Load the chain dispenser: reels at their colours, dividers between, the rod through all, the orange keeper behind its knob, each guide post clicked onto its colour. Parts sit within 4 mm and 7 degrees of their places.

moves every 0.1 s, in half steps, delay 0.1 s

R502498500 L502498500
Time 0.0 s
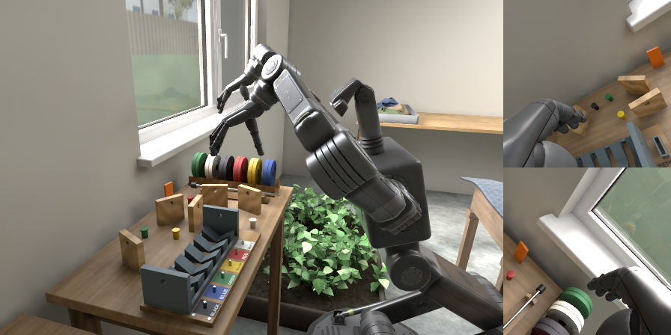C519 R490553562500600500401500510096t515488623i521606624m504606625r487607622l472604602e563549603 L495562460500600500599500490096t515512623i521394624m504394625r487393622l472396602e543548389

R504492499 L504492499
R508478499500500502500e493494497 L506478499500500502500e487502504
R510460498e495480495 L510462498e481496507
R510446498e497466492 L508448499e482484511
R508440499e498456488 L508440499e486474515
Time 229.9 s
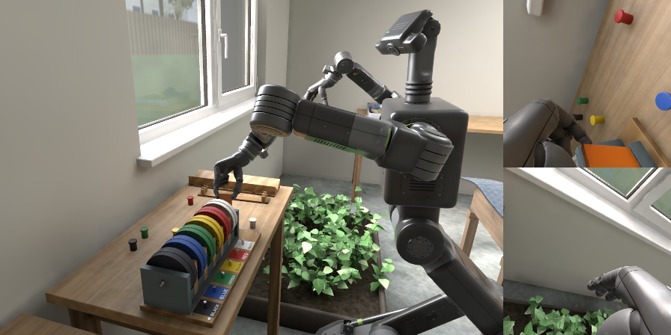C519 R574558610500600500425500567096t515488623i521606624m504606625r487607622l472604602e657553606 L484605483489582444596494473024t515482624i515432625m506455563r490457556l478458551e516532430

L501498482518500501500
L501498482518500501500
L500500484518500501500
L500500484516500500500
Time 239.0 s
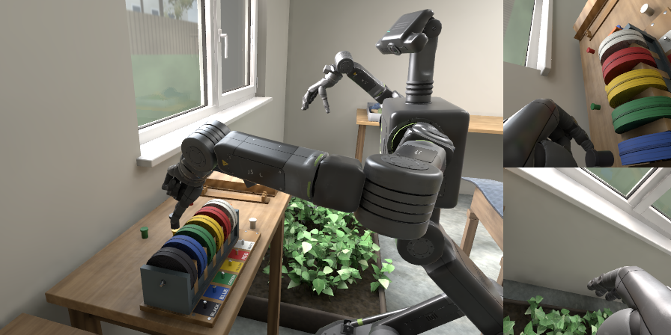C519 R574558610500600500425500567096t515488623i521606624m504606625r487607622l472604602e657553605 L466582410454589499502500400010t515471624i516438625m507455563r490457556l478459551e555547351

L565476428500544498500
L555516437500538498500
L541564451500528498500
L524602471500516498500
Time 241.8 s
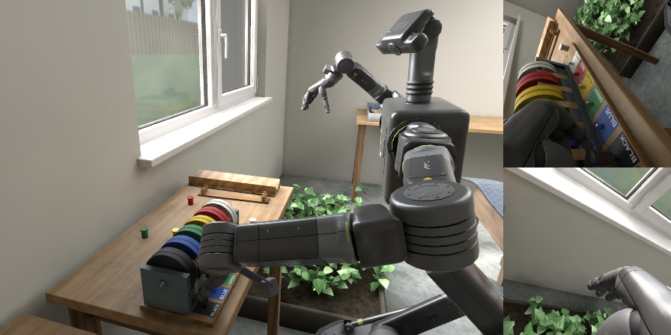C519 R574558610500600500425500567096t515488623i521606624m504606625r487607622l472604602e657553605 L480620395455588513471500404010t515471624i516438625m507455563r490457556l478459551e561553347

L500510500
L500510500
L500510500
hold
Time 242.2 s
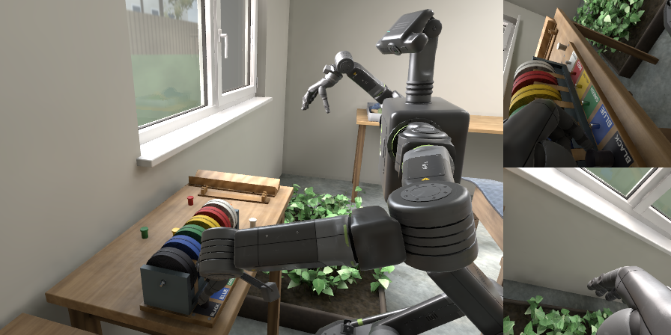C519 R574558609500600500425500567096t515488623i521606624m504606625r487607622l472604602e657553605 L480622395455588514471500404010t515471624i516438625m507455563r490457556l478459551e561554348

L498502502
hold
hold
Lt502486496i502512496
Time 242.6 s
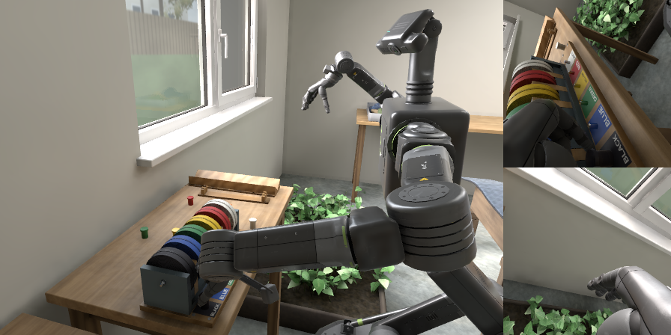C519 R574558609500600500425500567096t515488623i521606624m504606625r487607622l472604602e657553605 L480623395455588514471500404010t515471624i516438625m507455563r490457556l478459551e561554348

Lt501493499i501506499
Lt500501500i500499500
hold
Lt500502500i500499500
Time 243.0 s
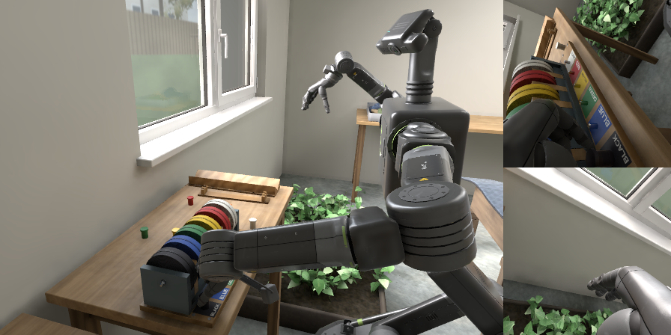C519 R574558609500600500425500567096t515488623i521606624m504606625r487607622l472604602e657553605 L480623395455588514471500404012t515473624i516437625m507455563r490457556l478459551e561554348

Lt500502500i500498500
Lt500503500i500497500
Lt500504500i500495500m500501505r500501502l501502502
Lt500502500i500495500m500501506r500502506l501502505
